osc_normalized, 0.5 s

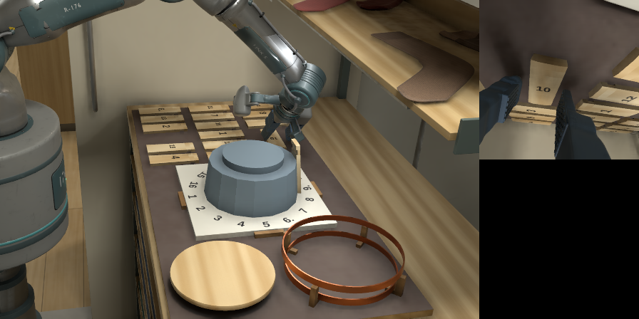R 666 141 48, -15 64 -75, -99 -8 13, 47. Base. Camera 347 -1234 701, 16 87 -46, 99 -15 5

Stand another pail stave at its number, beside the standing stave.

[0.011, 0.000, -0.074, 0.000, 0.000, 0.000, -0.05, 0.000, 0.000, 0.000]
